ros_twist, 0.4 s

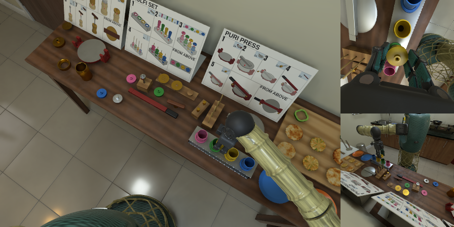R 440 -462 151, 0 1 -100, -83 55 0, 48. Base. Camera 207 -256 1043, 38 1 -93, -1 -100 -1

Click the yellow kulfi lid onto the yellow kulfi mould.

twist: {linear: {x: -0.046, y: -0.078, z: 0.010}, angular: {x: 0.00, y: 0.00, z: 0.00}}
gripper: {position: 0.040}
cmd_vel: {linear: {x: 0.000, y: 0.000}, angular: {z: 0.000}}
